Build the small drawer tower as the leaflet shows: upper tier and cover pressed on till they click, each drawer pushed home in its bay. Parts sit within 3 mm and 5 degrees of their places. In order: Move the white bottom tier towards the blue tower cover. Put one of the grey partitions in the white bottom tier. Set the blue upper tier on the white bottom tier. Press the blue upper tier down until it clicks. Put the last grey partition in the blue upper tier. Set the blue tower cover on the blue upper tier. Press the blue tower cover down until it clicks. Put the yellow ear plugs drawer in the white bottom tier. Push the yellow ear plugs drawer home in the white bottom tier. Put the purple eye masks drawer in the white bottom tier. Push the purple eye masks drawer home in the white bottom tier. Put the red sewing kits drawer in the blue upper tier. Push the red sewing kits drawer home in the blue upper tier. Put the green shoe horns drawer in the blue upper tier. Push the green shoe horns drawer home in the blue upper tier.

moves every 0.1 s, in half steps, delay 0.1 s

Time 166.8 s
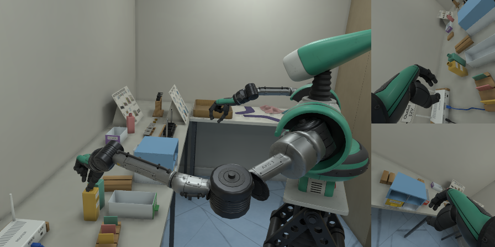C517 R540591604469595510413468537024t515527624i523567625m506567625r490540566l478539559e660559606 L425614462461591513537528412026t515474624i524433625m506433625r490460566l479461559e526580399

R517452512505482503500
R508474506504490502500
R503490503
hold
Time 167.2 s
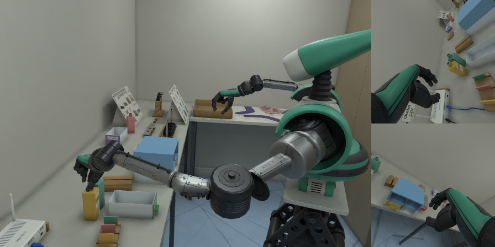C517 R542584606467594510410466527026t515527624i523567625m507567625r490540566l478539559e664557603 L425614462461591513537528412026t515474624i524433625m506433625r490460566l479461559e526580399

R500500500
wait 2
B503498498
B507496496
B510495494
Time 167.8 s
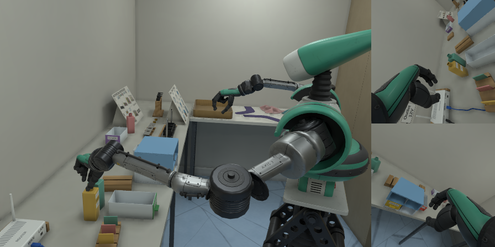C517 R542584607467594511411465528026t515527624i523567625m507567625r490540566l478539559e664557604 L424613465461591513537528411026t515474624i524433625m506433625r490460566l479461559e524580400

B512493492
B516490490
B519488488
B522487486
